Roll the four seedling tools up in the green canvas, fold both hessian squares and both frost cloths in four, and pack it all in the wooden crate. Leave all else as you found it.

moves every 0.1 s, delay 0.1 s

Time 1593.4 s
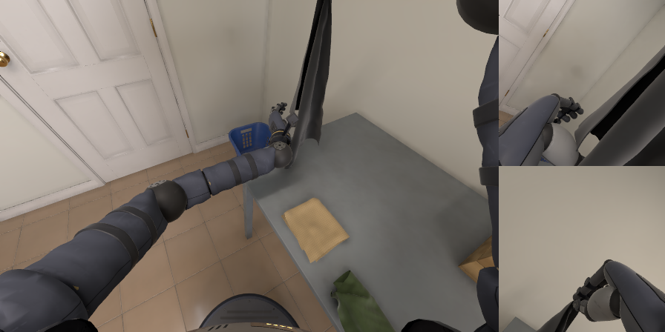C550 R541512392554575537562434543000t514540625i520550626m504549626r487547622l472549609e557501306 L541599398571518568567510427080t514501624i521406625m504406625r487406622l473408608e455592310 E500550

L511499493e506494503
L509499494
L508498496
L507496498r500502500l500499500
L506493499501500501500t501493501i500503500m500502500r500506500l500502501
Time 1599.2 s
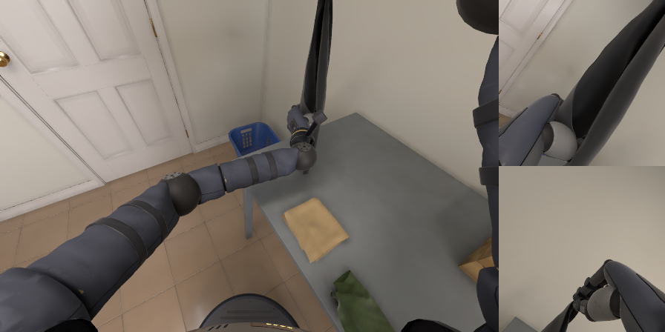C550 R541512392554575537562434543000t514540625i520550626m504549626r487547622l472549609e557501306 L553590391572514568567512427006t515463624i521443625m504442625r487446622l472444609e463589310 E500550

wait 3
Lt500501501
hold
hold
Ll500501500
hold
hold
L497500502
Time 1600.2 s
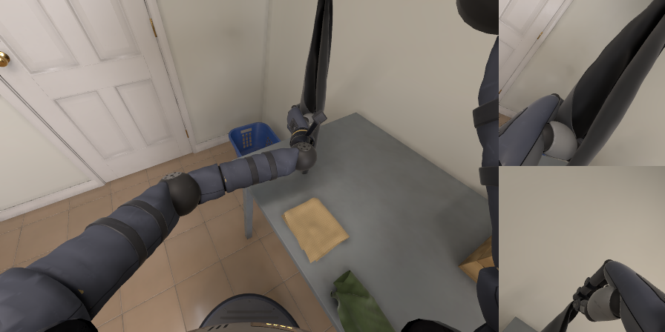C550 R541512392554575537562434543000t514540625i520550626m504549626r487547622l472549609e557501306 L553590391572514568567512427008t515465624i521442625m504442625r487447622l472445609e463589310 E500550

L494500505
L491500508
L489499510
L488499510
L488500509e491496504
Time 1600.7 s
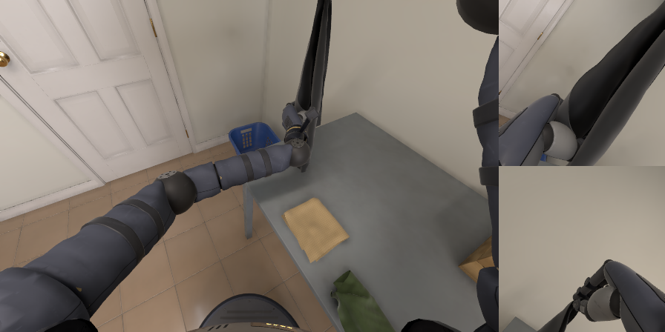C550 R541512392554575537562434543000t514540625i520550626m504549626r487547622l472549609e557501306 L549590395572514568567512427008t515465624i521442625m504442625r487447622l472445609e460588311 E500550

L488500507
L488499506
L489500506
L488500506
L488500506
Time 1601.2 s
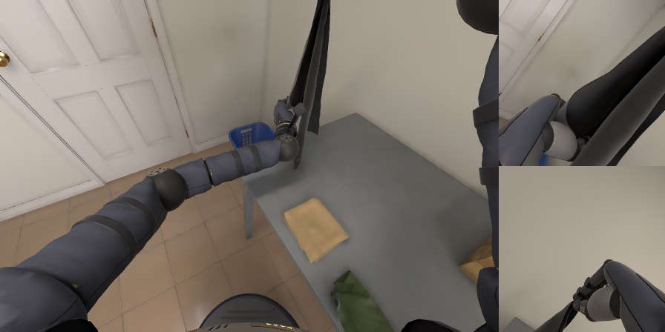C550 R541512392554575537562434543000t514540625i520550626m504549626r487547622l472549609e557501306 L542590399572514568567512427008t515465624i521442625m504442625r487447622l472445609e454588312 E500550

L489500505
L491500503t500501500i500499501m500498501r500497500l500497500e495507497
L494499501t500503500i500497501m500497501r500493500l500493500e497509496
L494499499t500509500i500491500m500491500r500486500l500487500e496508497
L494499498t500509500m500492500r500488500l500490500e496507497
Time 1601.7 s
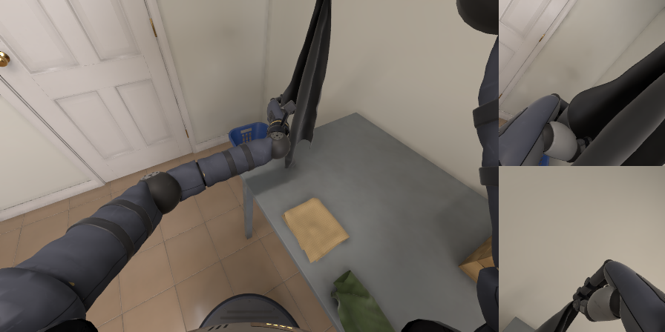C550 R541511392554575537562434543000t514540625i520550626m504549626r487547622l472549609e557500306 L538589401572514568567512427013t515467624i521439626m504439625r487441622l472440609e451590311 E500550

L494499496m500494500l500492500e495508495
L494498494501500499500e495509495
L494499494
L495499495
L496500496500500499500
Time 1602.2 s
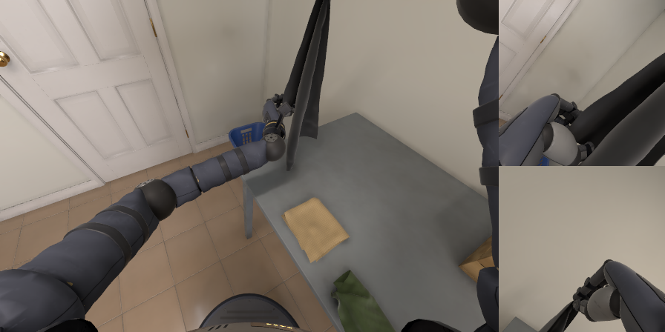C550 R541511392554575537562434543000t514540625i520550626m504549626r487547622l472549609e556500306 L534589398572513568567512427028t515475624i521432625m504432625r487431622l472429609e447594309 E500550

L497500497
L499499498
hold
hold
hold
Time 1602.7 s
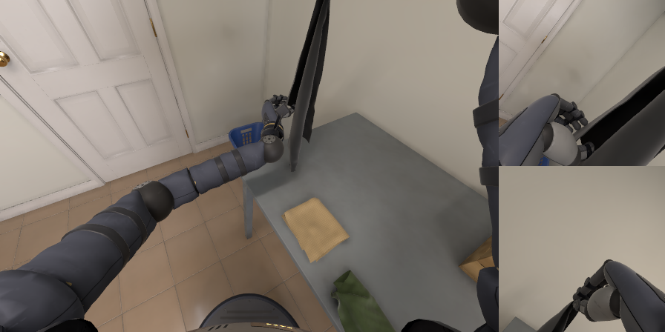C550 R541511392554575537562434543000t514540625i520550626m504549626r487547622l472549609e556500306 L533588397572512568567512427028t515475624i521432625m504432625r487431622l472429609e447595309 E500550

L500500500
hold
hold
hold
hold
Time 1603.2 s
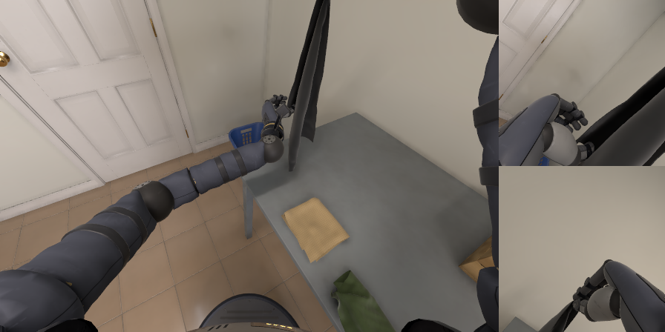C550 R541511392554575537562434543000t514540625i520550626m504549626r487547622l472549609e556500306 L533588397572512568567512427028t515475624i521432625m504432625r487431622l472429609e447595309 E500550

hold
hold
hold
hold
hold
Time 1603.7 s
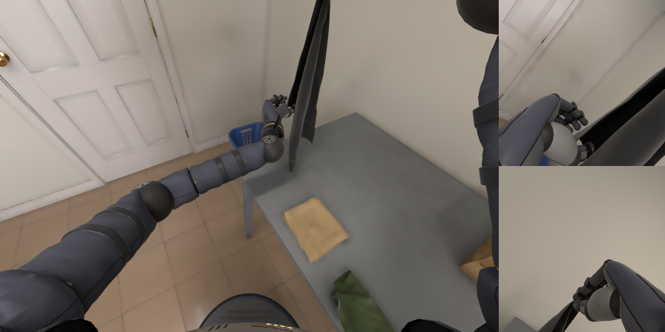C550 R541511392554575537562434543000t514540625i520550626m504549626r487547622l472549609e556500306 L533589397572512568567512427028t515475624i521432625m504432625r487431622l472429609e447595309 E500550

hold
hold
hold
hold
hold
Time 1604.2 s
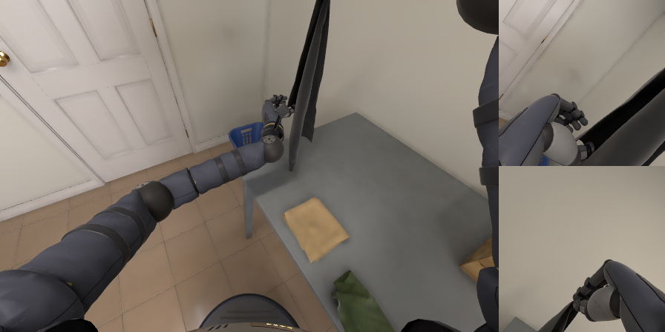C550 R541511392554575537562434543000t514540625i520550626m504549626r487547622l472549609e556500306 L533588397572512568567512427028t515475624i521432625m504432625r487431622l472429609e447595309 E500550

hold
hold
hold
hold
hold
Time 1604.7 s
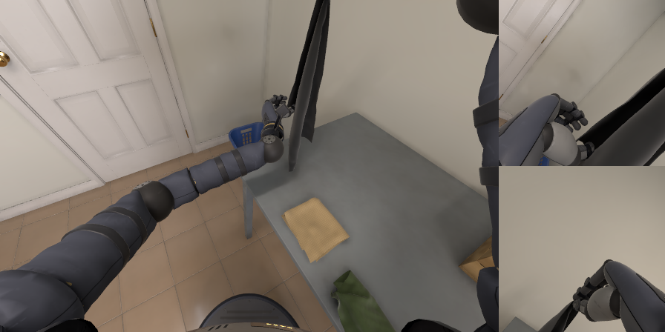C550 R541511392554575537562434543000t514540625i520550626m504549626r487547622l472549609e556500306 L533588397572512568567512427028t515475624i521432625m504432625r487431622l472429609e447595309 E500550

hold
hold
hold
hold
hold
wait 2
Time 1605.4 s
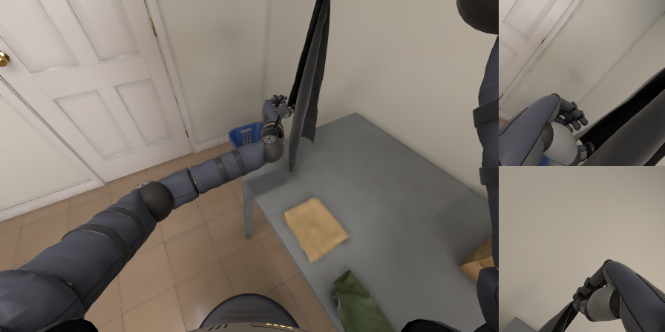C550 R541511392554575537562434543000t514540625i520550626m504549626r487547622l472549609e556500306 L533589397572512568567512427028t515475624i521432625m504432625r487431622l472429609e447595309 E500550

hold
hold
hold
hold
hold
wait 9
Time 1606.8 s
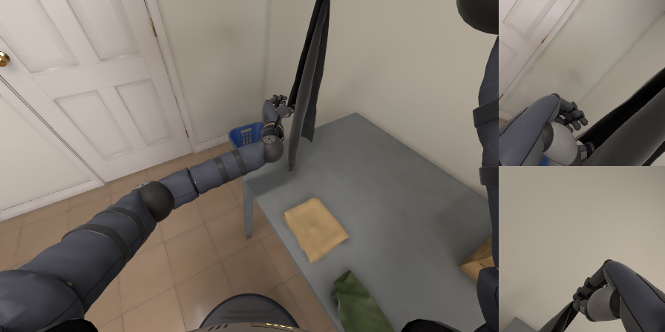C550 R541511392554575537562434543000t514540625i520550626m504549626r487547622l472549609e556500306 L533588397572512568567512427028t515475624i521432625m504432625r487431622l472429609e447595309 E500550

hold
hold
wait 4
L500500498
L499499495501499500500t500499500i500501500m500501500r500501500l500501500
L498499493
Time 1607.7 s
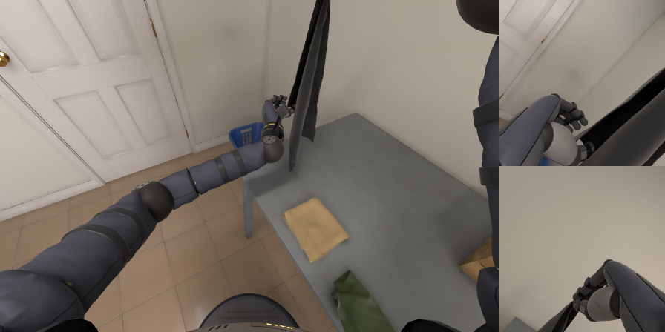C550 R541511392554575537562434543000t514540625i520550626m504549626r487547622l472549609e556500306 L533588396572512569568512427028t515475624i521432625m504432625r487432622l472430609e446595308 E500550

L499499492t500498500i499500500r500503500l500503500
L498499492500499499500t500499500i500501500m500501500r500501500l500501500
L498498492t500499500i500499500r500502500l500502500
L498499492501499500500t501494499i500502500m500502500r500505500l500505500
L499499492501498500500t500497500i500503500m500503500r500503500l500503500
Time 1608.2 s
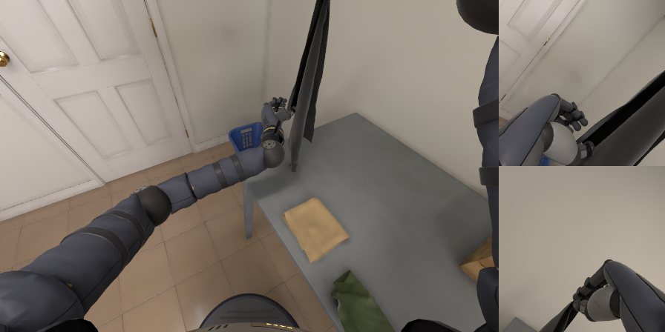C550 R541511392554575537562434543000t514540625i520550626m504549626r487547622l472549609e556500306 L532588392571511570569512429023t515472624i521433625m504434625r487435622l472433609e445597307 E500550

L500499494t500497500i500502500m500501500r500503500l501503500
Lt500492498i500504499m500503499r500503500l501503500
Lt500498500i500501500m500501500l500503500
Lt500494498i500504499m500503499r500503500l500503500
Lt500503501i500501500m500501500r500501500l500501500
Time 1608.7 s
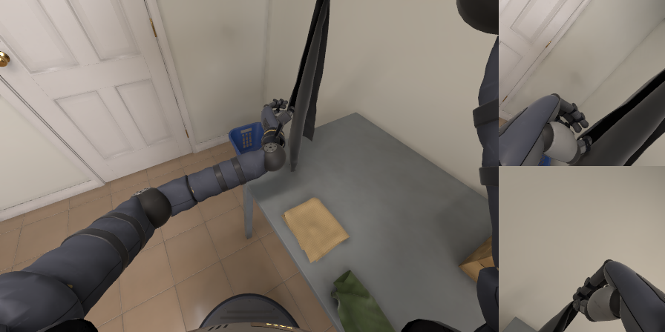C550 R541511392554575537562434543000t514540625i520550626m504549626r487547622l472549609e556500306 L532587391570511571570512429014t515466623i521437625m504437625r487440622l472438609e445598306 E500550

L500500499t500498500i500501500r500501500l500501500
Lt500502502i500500501m500502501r500499500l500498500
Lt500498499m500501500r500501500l500501500
Lt501491497i500505499m500503499r500503500l500503500
Lt500498500i500504500m500504500r500502500l500502500
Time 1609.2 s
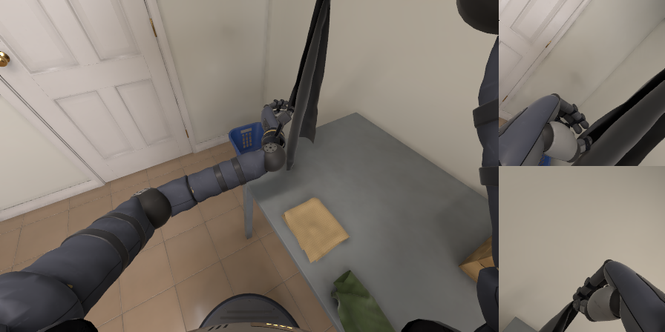C550 R541511392554575537562434543000t514540625i520550626m504549626r487547622l472549609e556500306 L532588390570511571570512429008t516462623i521440625m504439625r487442622l472440609e445598306 E500550

Lt500501501i500501500m500500501r500502500l500502500
Lt500497499i500502499m500501499r500502500l500502500
Lt500501500i500501500m500501500r500503500l500503500
Lt500495498i500504499m500503499r500503500l500503500
Lt501491497i500506498m500504499
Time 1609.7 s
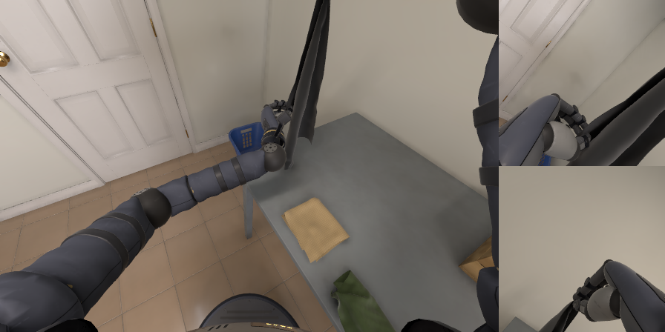C550 R541511392554575537562434543000t514540625i520550626m504549626r487547622l472549609e556500306 L532588390570511571570512429003t516460623i521443625m504442625r487445622l472443609e445598306 E500550

Lt501488496i499507498
hold
L501500499m500502500r500501500l500501500
Lt502491496i500507497m500503499
L500500499r500501500l500501500
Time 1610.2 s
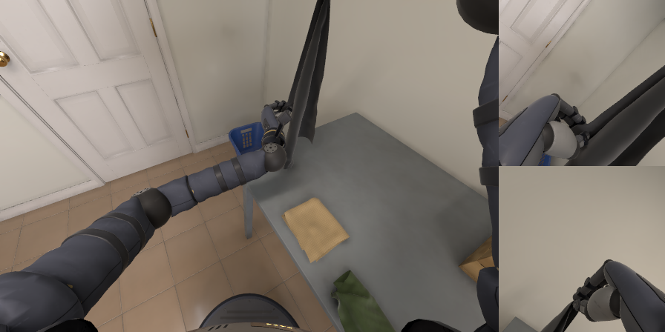C550 R541511392554575537562434543000t514540625i520550626m504549626r487547622l472549609e556500306 L532588390570511571570512429000t515457622i521444625m504445624r487447622l472445609e445598306 E500550

Lt502490496
hold
hold
Li499508498
hold
hold
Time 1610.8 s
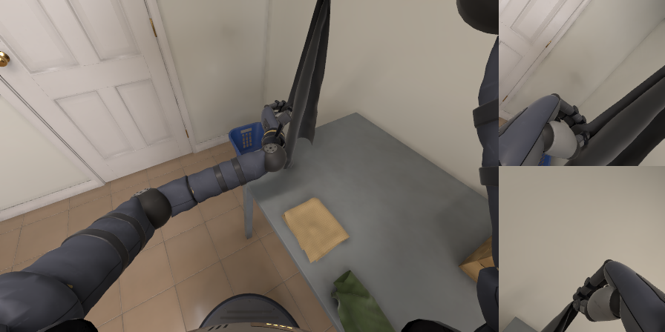C550 R541511392554575537562434543000t514540625i520550626m504549626r487547622l472549609e556500306 L532588390570511571570512429000t515456622i521444625m504445624r487448622l472446609e445598306 E500550

Li500508497r500501500l500501500
hold
hold
hold
hold
hold
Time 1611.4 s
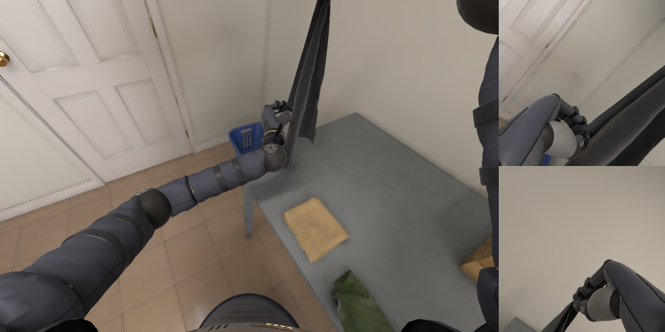C550 R541511392554575537562434543000t514540625i520550626m504549626r487547622l472549609e556500306 L532588390570511571570512429000t515456622i521445625m504445624r487449622l472447609e445598306 E500550

hold
hold
hold
hold
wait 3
R500498499 L500498500e499496502
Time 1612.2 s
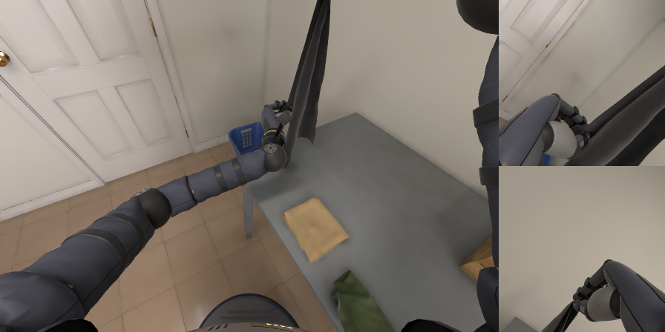C550 R541511392554575537562434543000t514540625i520550626m504549626r487547622l472549609e556500306 L532588390570511571570512429000t515456622i521445625m504445624r487449622l472447609e445598306 E500550

R500493499e500492499 L500493500e499491502
R500486500e499485499 L500486500e499485500
R500479500e499480500 L500479499e500481500
R500474499e499478499 L500474499e500478501
R499475499e499479499 L500475499e500479501
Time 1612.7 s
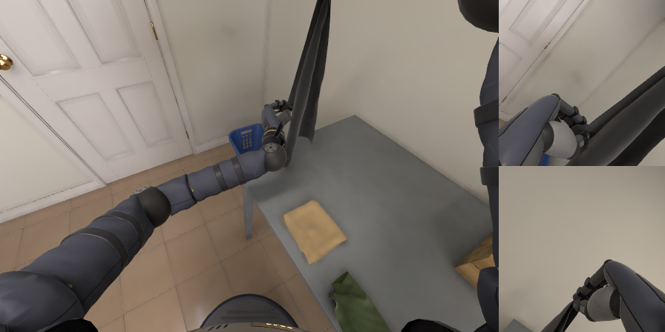C550 R541511392554575537562434543000t514540625i520550626m504549626r487547622l472549609e556500306 L532587390570511571570512429000t515456622i521445625m504445624r487449622l472447609e445598307 E500550

R499478499e499480500 L500478500e500480500
R500480500e500480500 L500480500e500480500
R500480500e500480500 L500480500e500480500
R500480500e500480500 L500480500e500480500
R500480500e500480500 L500480500e500480500
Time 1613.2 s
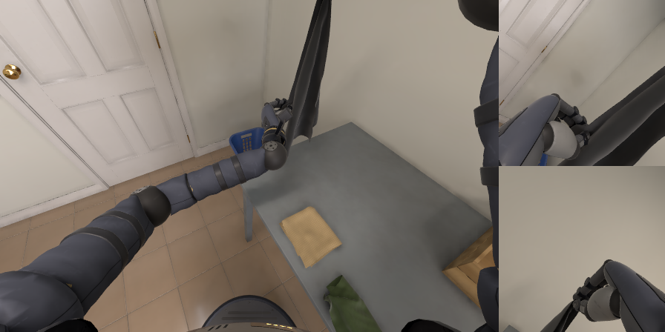C550 R541510392554575537562434543000t514540625i520550626m504549626r487547622l472549609e556499306 L532586390570511571570512429000t515456622i521445625m504445624r487449622l472447609e445596307 E500550

R500480500e501480500 L500480500e500480500
R500484499e502481501 L500484500e500481499
R500490499e502485501 L500491499e500486499
R500497500
hold
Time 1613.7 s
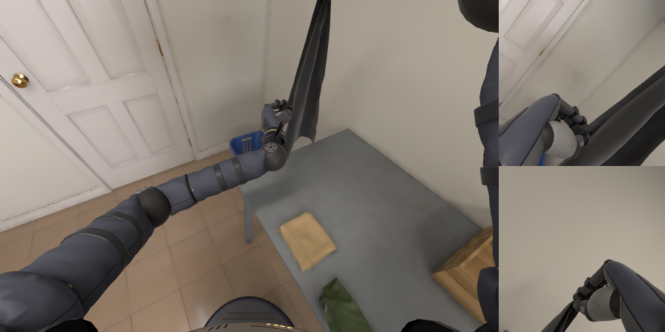C550 R541511392554575537562434543000t514540625i520550626m504549626r487547622l472549609e556500306 L532587390570510571570512429000t515456622i521445625m504445624r487449622l472447609e445598307 E500550

hold
hold
hold
hold
L500499500
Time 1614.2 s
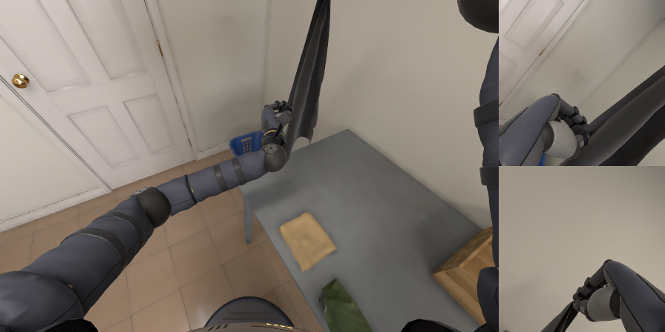C550 R541511392554575537562434543000t514540625i520550626m504549626r487547622l472549609e556500306 L532588390570511571570512429000t515456622i521445625m504445624r487449622l472447609e445598307 E500550

hold
hold
hold
hold
hold
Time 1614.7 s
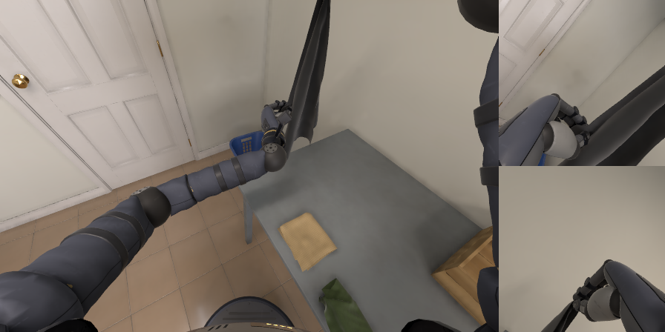C550 R541511392554575537562434543000t514540625i520550626m504549626r487547622l472549609e556500306 L532588390570511571570512429000t515456622i521445625m504445624r487449622l472447609e445598307 E500550

hold
hold
R501500500500499500500 L499500499
R504503499499497500500 L497500495498502503500
R508506496499494501500 L493501489496504507500
